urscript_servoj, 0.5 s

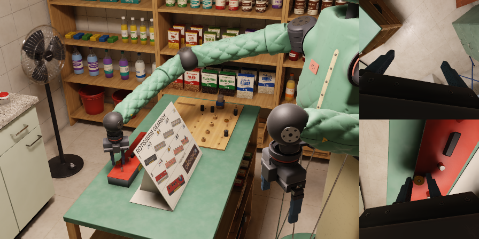R joints 70 37 -87 69 -102 76 134, 934 -301 62, 0 0 -100, -98 18 0, 33. L joints 116 76 -105 102 98 -98 26, 694 581 486, 0 0 -100, 0 100 0, 110. Torso joints 888. Base. Camera 1138 1199 1135, -27 -82 -50, -94 33 -3
servoj([1.2273, 0.6416, -1.5217, 1.2038, -1.7817, 1.3193, 2.3309]) # right
rq_move(179) # right
servoj([2.0226, 1.3331, -1.8298, 1.7867, 1.7071, -1.7184, 0.4505]) # left
rq_move(0) # left
set_torso([0.888])
set_base([0.000, 0.000, 0.0000])

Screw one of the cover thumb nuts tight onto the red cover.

servoj([1.2613, 0.6439, -1.5854, 1.2088, -1.7482, 1.2886, 1.2094]) # right
set_base([0.000, 0.000, 0.0004])
